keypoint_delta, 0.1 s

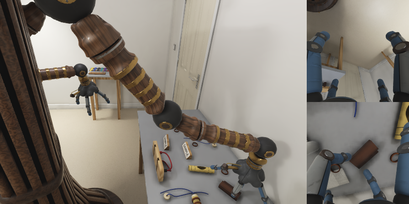R 452 707 510, -5 100 5, 75 1 66, 56, tips 0 -38 179, 143 0 161, 0 38 178, -142 0 161. L -409 568 1067, 6 94 34, -100 8 -4, 195, tips 0 110 179, 110 0 179, 0 -110 179, -110 0 179. Base. Camera 757, 3 45 89, 100 -6 0

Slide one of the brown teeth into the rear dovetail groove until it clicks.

R504522495494500501501500507t500499501i504500496m500502501r496500496 L501500500m500500500
